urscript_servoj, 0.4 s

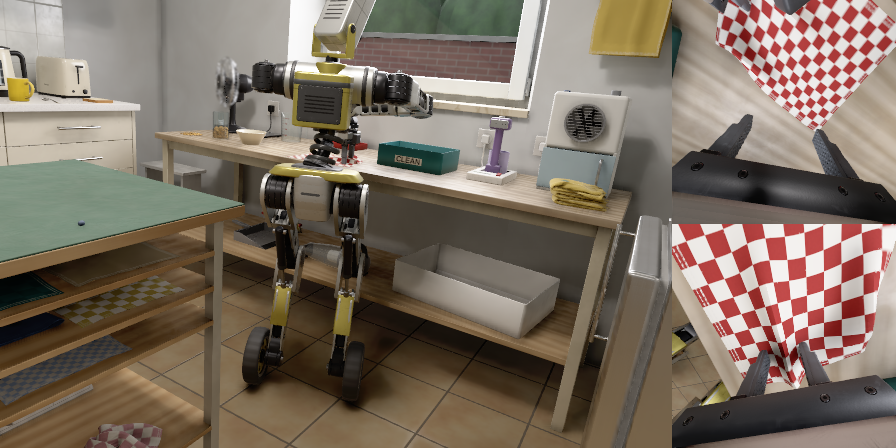R joints 79 20 -95 97 78 -83 11, 408 -34 794, 0 0 -100, 92 -39 0, 41. L joints 86 7 -80 52 -100 91 41, 581 50 896, 6 -2 -100, 6 100 -2, 84. Torso joints 347. Base. Camera -1658 -289 1121, 95 13 -28, 16 -98 8
servoj([1.3724, 0.3573, -1.6541, 1.6959, 1.3685, -1.4490, 0.1930]) # right
rq_move(160) # right
servoj([1.5006, 0.1235, -1.4005, 0.9004, -1.7535, 1.5910, 0.7083]) # left
rq_move(61) # left
set_torso([0.347])
set_base([0.000, 0.000, 0.0000])

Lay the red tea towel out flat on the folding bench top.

servoj([1.3664, 0.3561, -1.6580, 1.7213, 1.3565, -1.4472, 0.2208]) # right
rq_move(181) # right
servoj([1.5009, 0.1227, -1.4004, 0.8987, -1.7533, 1.5912, 0.7074]) # left
